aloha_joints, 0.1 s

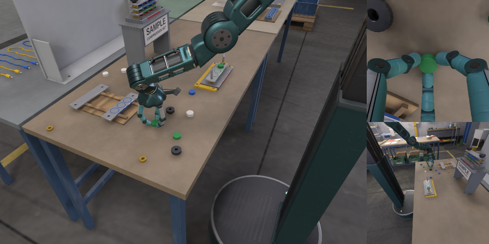R joints -30 34 36 -37 -87 -61, 481 152 817, 0 0 -100, -15 99 0, 26, tips 0 -21 153, 19 11 152, -19 11 153. Torso joints 804. Base. Camera 45 763 1442, 35 -68 -65, -90 -45 -2
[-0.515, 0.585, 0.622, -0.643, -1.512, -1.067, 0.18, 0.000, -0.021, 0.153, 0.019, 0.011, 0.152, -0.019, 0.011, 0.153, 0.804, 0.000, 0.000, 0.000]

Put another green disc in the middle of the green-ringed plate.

[-0.516, 0.552, 0.725, -0.642, -1.569, -1.109, 0.07, 0.000, -0.018, 0.152, 0.013, 0.007, 0.150, -0.012, 0.007, 0.150, 0.804, 0.000, 0.000, 0.000]
